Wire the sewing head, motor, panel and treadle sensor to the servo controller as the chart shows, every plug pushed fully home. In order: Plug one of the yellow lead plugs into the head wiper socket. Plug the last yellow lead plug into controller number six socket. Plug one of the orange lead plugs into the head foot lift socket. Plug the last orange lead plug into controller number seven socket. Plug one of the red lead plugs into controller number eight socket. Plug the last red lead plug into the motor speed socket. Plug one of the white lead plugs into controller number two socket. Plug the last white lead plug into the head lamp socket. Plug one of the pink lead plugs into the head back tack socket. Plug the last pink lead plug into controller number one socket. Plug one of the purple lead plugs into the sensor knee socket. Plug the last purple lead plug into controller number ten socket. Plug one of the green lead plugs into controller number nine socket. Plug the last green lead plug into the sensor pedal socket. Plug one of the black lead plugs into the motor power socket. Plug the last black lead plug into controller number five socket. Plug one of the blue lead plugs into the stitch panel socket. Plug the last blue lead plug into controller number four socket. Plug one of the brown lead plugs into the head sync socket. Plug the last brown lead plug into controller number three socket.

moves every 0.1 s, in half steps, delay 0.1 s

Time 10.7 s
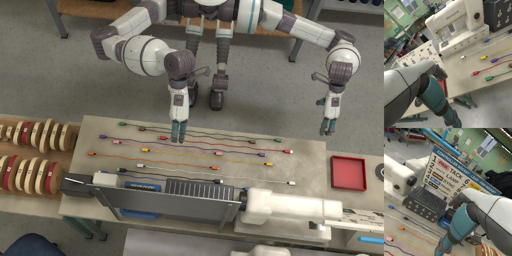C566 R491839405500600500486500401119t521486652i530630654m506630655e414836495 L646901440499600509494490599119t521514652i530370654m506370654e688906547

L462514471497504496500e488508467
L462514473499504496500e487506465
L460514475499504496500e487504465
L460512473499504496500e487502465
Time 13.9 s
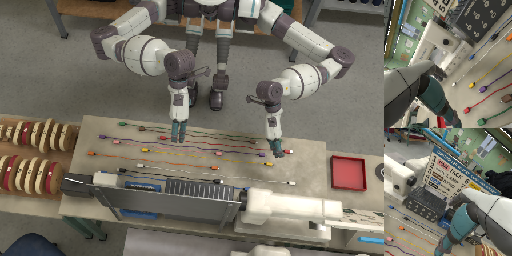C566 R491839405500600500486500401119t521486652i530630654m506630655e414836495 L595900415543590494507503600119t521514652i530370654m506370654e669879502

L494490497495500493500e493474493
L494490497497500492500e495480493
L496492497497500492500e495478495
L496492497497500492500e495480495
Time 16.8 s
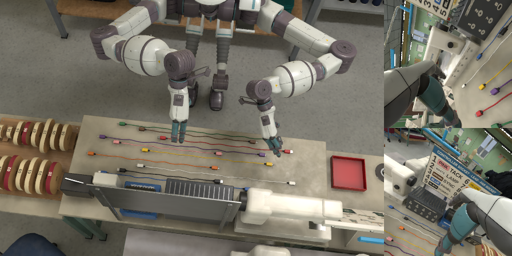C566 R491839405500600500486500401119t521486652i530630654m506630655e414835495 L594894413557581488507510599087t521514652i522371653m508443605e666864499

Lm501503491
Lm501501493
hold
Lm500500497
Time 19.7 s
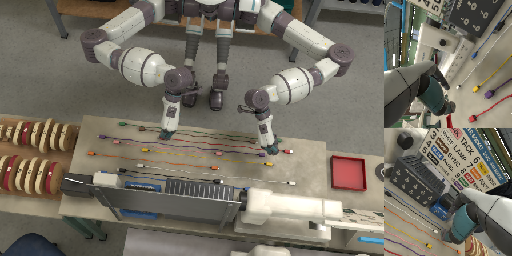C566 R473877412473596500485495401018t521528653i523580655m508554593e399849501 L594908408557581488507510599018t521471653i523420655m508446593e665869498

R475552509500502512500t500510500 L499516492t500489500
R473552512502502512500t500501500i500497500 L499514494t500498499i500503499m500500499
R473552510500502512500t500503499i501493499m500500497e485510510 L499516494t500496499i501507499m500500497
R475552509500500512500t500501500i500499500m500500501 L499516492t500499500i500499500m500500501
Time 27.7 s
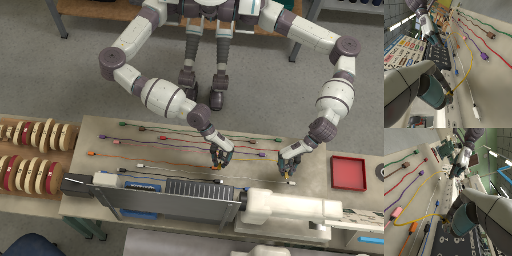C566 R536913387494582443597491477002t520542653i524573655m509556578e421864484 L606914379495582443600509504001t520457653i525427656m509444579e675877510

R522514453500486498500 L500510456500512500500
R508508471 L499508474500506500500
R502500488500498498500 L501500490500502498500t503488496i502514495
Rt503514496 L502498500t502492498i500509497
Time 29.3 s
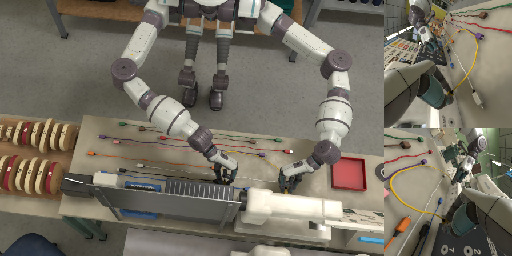C566 R539927373498582442598490483002t520541653i525572655m509556578e429874480 L607928366490582443599508495002t521458654i524427656m509444579e666883499

R496510486 L498510488
L499504492
L499502496
R500500500
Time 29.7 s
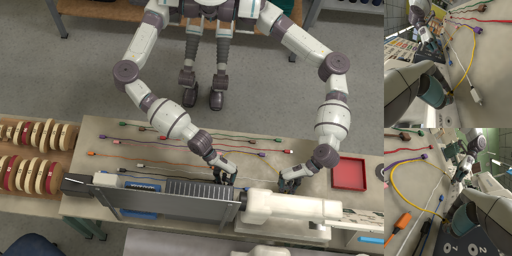C566 R538929371498582442598490482002t520542653i525573655m509556578e429876480 L607930363490581443600508495002t521458654i524427656m509444579e665884497

hold
R500500500
R500500500500502500500
R502500498500504500500 L502500498504506499500
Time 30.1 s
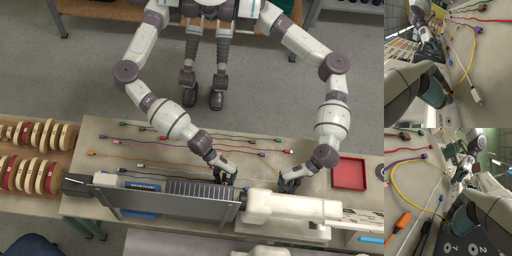C566 R538929371498581442598490482002t520542653i525573655m509556578e429876480 L606930363490581443600508495002t521458654i524427656m509444579e665884497

R501498494500506500500e508488497 L503498494506512499500
R499498490e508490497 L501498490t501489496i502511496
R498500488 L500502488t501490497
R499502490 L498502488i502510497
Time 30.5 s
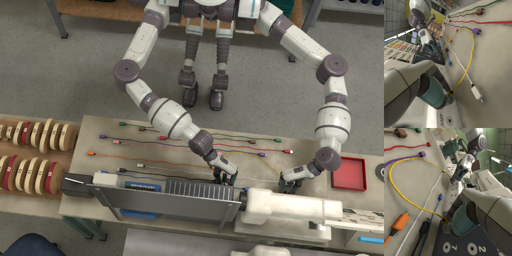C566 R538929369496582442597490479002t521542653i525573655m509556578e431874479 L607929362487583445599508490002t521458653i524427655m509444579e661884494

R499502490t502510497 L499502490500500500500
R499504490t502512496i501488496 L499502492t501487496i502512496
Rt502514496i501486496 L499504492t501485496i502514495e495494495
Rt502516496i502485495 L499504494t501483495i502516494
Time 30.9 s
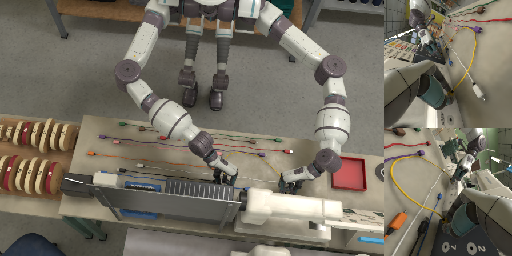C566 R538929369496582442597490480002t522542653i524572655m509556578e432875479 L607929361487583445599508490002t521458653i525428655m509444579e660884493

Rt502518495i503483494 Lt501482494i502517494
Rt501520494i503481493 Lt502479493i503520493
hold
hold
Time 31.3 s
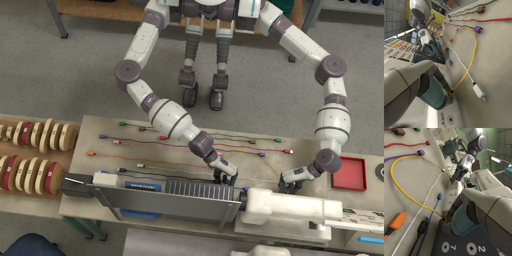C566 R538929369496582442597490480002t522542653i524572655m509556578e432875479 L607929361487583445599508490002t521458653i525428655m509444579e660883493

Lt501479493i503520492
R495504495t502523492i504478491 Lt502476491i504524490
R496506497t502524491i504477490 Lt502475491
R493506495 L497504494
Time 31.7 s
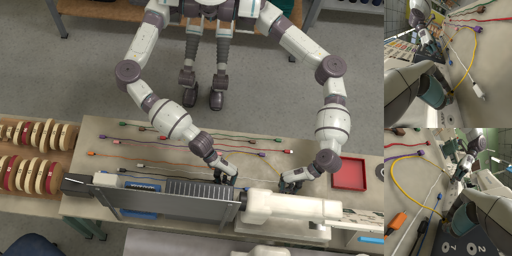C566 R538929369496582442597490480001t521542653i524572655m509556578e431875479 L607929361487583445599508490001t521458653i528428655m509444579e660883493

R494506489 L495504491i500524490
R493506481 L494504485500502500500
R493510475 L495510478
R492514473502498500500 L497514476500502500500
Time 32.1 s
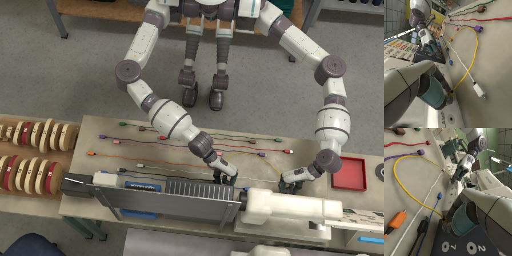C566 R538929368497582442597490480001t522542653i524572654m509556578e433876478 L607929360487583445599508489001t522458653i524428655m509444579e659883491

L497514478
R494512483500500500500
hold
hold
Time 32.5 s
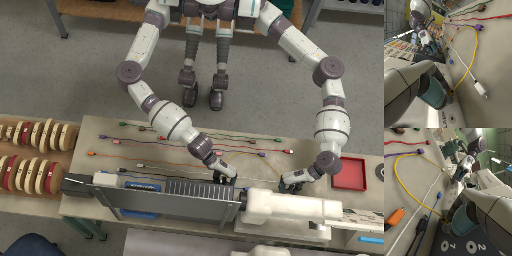C566 R538929367497582443598490481002t522542653i524571654m509556578e433877478 L606929359487583446599508488001t522458653i524428655m509444579e658884490

R497506492t501515495i502486495 L499506494t501484495i503515495
R500502498t500503499i500498499 L500502500t500497499i500503499
R500502500t500499500i500501500 L498500500t500501500i500499500
hold
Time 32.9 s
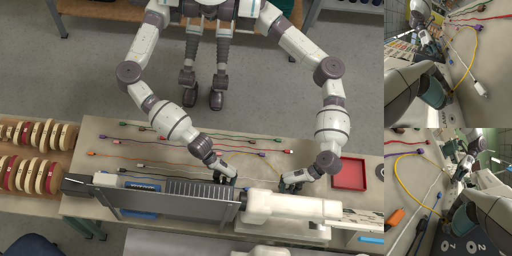C566 R538929367497582443598490480003t521540653i524572654m509556578e432876478 L606929359487583446599508488003t522459653i524428655m509444579e659884491

Rt501499500 Lt500500499i500499500
R500498500i500500499 L500500502t500500499i500499500
R499486510t501498500i500501500e492482503 L501486510t500503500i499496500
R497468523500502500500t500498500 L503468522t500503500
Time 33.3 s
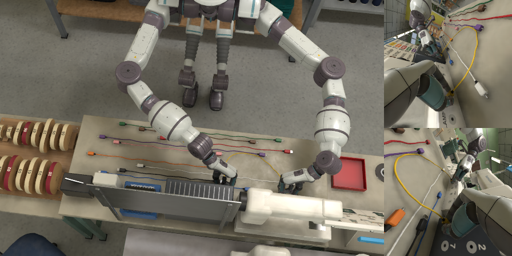C566 R538929367497582443597490480006t522539653i524574654m509556578e432875479 L606929360487583446599508489007t522462653i524425655m509444579e660883492

R487448542500504500500t500499500i500501500 L499448540500496500500e537472537
R475440558500508500500i500502500m500500502 L495438555500490500500t500499500i500498500m500502504
R452440567500514500500i499502500m500496505 L484438563500486500500m500501504
R436448567500520500500t499500500i499503501m500499507e427450540 L472446562500480500500m500501509
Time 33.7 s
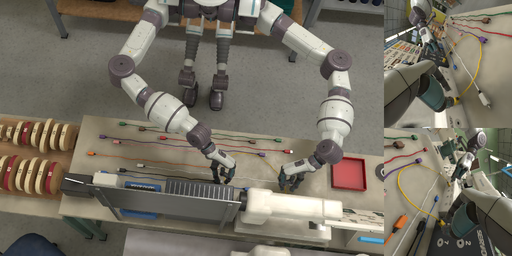C566 R533917378494581442596490475008t522538653i524576654m509555581e422866483 L605917370490583444600508495009t522463653i523422655m509446582e668878501

R419464559502524500500m500499510e423464544 L459462554500476500500m500500506
R410476550502528500500e425474546 L449474545500472502500
R400486539502530500500m500500506 L444486534500470502500m500500503
R398490534502530502500 L443488528500468500500
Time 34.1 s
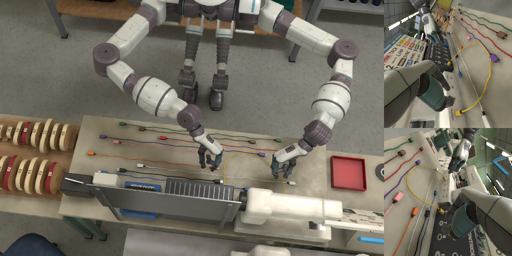C566 R514911389483581445590489457008t521537653i523578655m509554591e406861493 L596911380501583444599508515008t522462653i524422655m509446588e674873509

R395492528500532502500m500501502e439498544 L441492524500468500500m500500503
R394494524500532502500e442496546 L438492522500468500500m500500503
R394496522500532500500e445498546 L438494518498468500500
R394498520502532500500e449498545 L438496516498466500500m500500502
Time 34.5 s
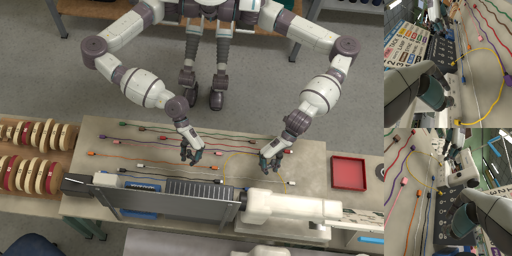C566 R492909395472581449578489438009t521537653i523578655m509555592e393860503 L584909385515582445593508537008t522462653i524422655m509446592e673868508

R393498518502534502500e455498542 L437498514498466502500
R393496518500534502500e459498542 L437496512498466502500
R393500518500532502500e461500541 L439498512500466500500
R391500516500532502500e461498543 L437496512498466500500
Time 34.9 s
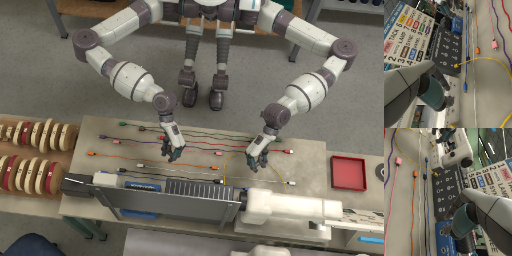C566 R467909400459581459560489420009t521537653i523578655m509555593e383860512 L571909388528582451579509560008t522462653i524422655m509446593e667865501

R391502514502532502500e467502539 L435500513498466500500
R393502514502532500500e469502538 L437502510500466500500
R393502512500532500500e471502538 L437502508500466498500
R391504514500532502500 L437506510500466498500
